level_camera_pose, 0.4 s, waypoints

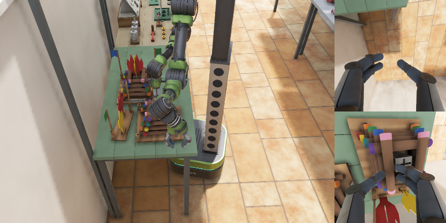R -108 1204 1324, 1 96 -27, 5 -27 -96, 25, tips 0 -21 144, 12 21 146, -12 21 147. L 7 1053 840, 0 100 0, 99 0 -16, 30, tips 0 24 145, 12 -23 146, -12 -23 147. Base. Camera 2203, -3 71 71, 100 4 0
R473801581501596473505473404025t500500500i500500500m500500500 L502763460500600500599500484030t500500500i500500500m500500500 B500500500

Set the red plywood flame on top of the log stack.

R454781593499596471539473412030t500497501i500501500m500501500 L483766485490591461599511500030
